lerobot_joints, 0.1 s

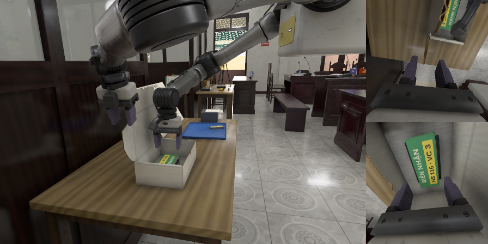R joints 60 13 -96 83 62 -75 -15, 467 7 880, 0 0 -100, 100 1 0, 69. L joints 70 43 -86 94 85 -70 -40, 541 186 1020, 0 -26 -97, -100 0 0, 40. Torso joints 482. Base. Camera 225 758 1172, 23 -94 -26, -97 -23 -3
{"right_j1.pos": 60.2, "right_j2.pos": 12.9, "right_j3.pos": -96.0, "right_j4.pos": 83.0, "right_j5.pos": 61.8, "right_j6.pos": -74.7, "right_j7.pos": -15.1, "right_grip.pos": 73, "left_j1.pos": 70.5, "left_j2.pos": 42.8, "left_j3.pos": -86.4, "left_j4.pos": 94.4, "left_j5.pos": 84.7, "left_j6.pos": -69.7, "left_j7.pos": -40.2, "left_grip.pos": 43, "t1.pos": 481.6, "forward.pos": 0.0, "left.pos": 0.0, "turn_left.pos": 0.0}

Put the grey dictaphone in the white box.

{"right_j1.pos": 61.2, "right_j2.pos": 21.7, "right_j3.pos": -95.3, "right_j4.pos": 91.4, "right_j5.pos": 62.4, "right_j6.pos": -75.6, "right_j7.pos": -16.1, "right_grip.pos": 73, "left_j1.pos": 70.5, "left_j2.pos": 42.8, "left_j3.pos": -86.4, "left_j4.pos": 94.3, "left_j5.pos": 84.7, "left_j6.pos": -69.7, "left_j7.pos": -40.2, "left_grip.pos": 43, "t1.pos": 481.5, "forward.pos": 0.0, "left.pos": 0.1, "turn_left.pos": 0.0}
